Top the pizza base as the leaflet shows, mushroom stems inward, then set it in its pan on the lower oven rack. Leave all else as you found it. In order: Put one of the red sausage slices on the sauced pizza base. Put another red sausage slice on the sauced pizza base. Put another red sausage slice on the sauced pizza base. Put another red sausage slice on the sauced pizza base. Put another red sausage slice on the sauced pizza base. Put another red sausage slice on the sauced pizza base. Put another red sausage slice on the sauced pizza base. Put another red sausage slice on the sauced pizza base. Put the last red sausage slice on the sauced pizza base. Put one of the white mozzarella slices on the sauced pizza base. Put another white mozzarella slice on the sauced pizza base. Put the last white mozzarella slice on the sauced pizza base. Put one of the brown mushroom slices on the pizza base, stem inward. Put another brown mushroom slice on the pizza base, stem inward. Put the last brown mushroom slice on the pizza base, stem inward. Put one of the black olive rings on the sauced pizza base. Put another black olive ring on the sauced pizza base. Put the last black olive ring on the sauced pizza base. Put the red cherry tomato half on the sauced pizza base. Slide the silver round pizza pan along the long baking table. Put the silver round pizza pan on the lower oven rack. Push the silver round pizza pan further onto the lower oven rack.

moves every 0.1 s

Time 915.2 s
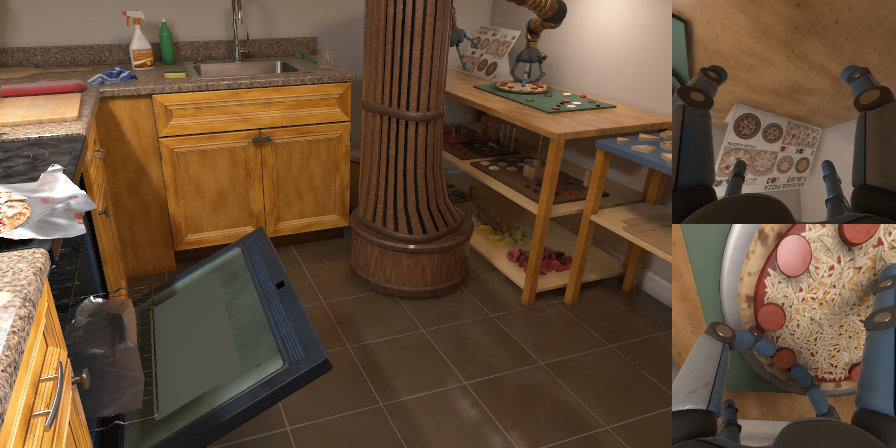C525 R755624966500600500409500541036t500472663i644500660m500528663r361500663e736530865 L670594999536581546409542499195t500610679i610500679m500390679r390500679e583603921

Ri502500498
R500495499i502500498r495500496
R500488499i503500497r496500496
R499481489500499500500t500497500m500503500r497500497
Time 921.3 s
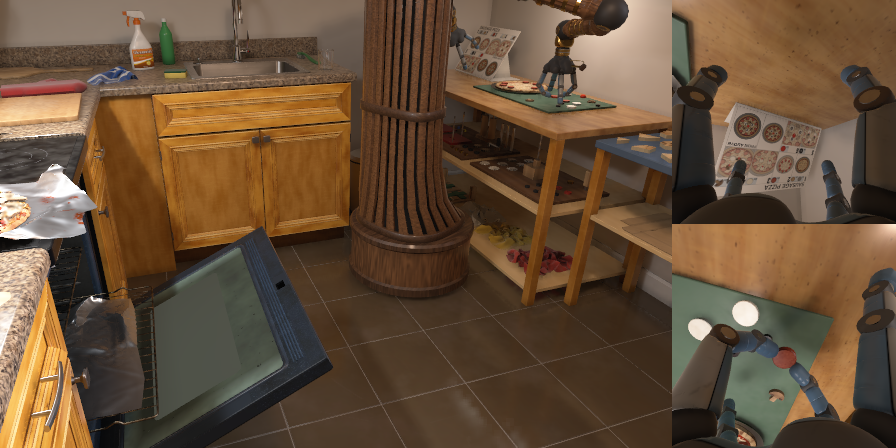C525 R744616846500600500402500521029t500477663i637500665m500525663r363500664e738524744 L670594999536581546409541499195t500610679i610500679m500390679r390500679e583603921

R496487551500496500500
R496489552500496500500e525500552
R496491551500496500500
R495492552500496500500
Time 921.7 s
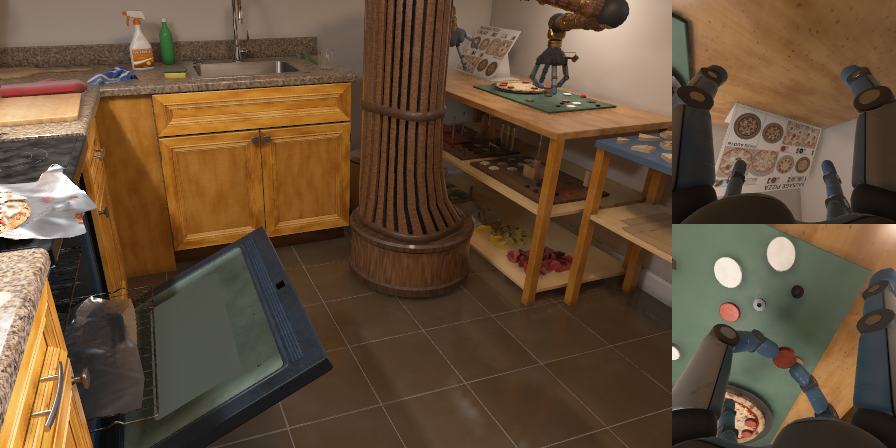C525 R744611869500600499401500515029t500477663i637500665m500525663r363500664e749524767 L670594999536581546409541499195t500610679i610500679m500390679r390500679e583602921

R495493552501496500500
R496495552501496500500
R496496552501497499500
R496496553501497499500e506500554
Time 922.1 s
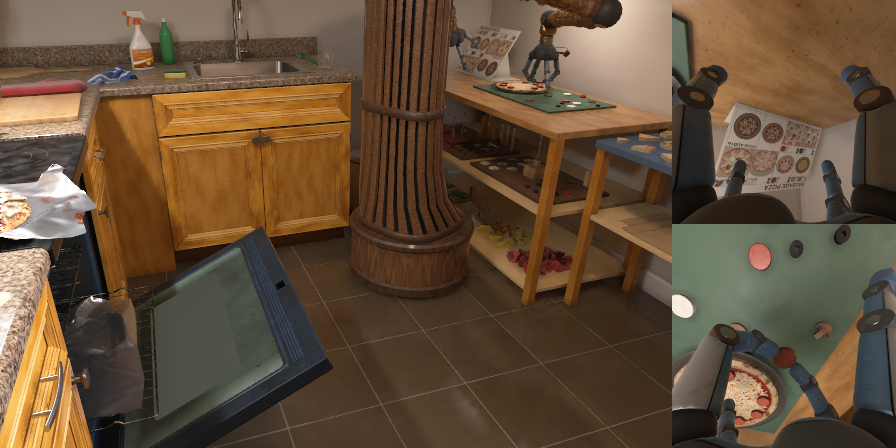C525 R743609892500600499400500509029t500477663i637500665m500525663r363500664e755526790 L670594999536581546409541499195t500610679i610500679m500390679r390500679e583602921

R495497552501496500500e504497553
R496498552501496500500
R496500552501497499500
R496500552501497499500
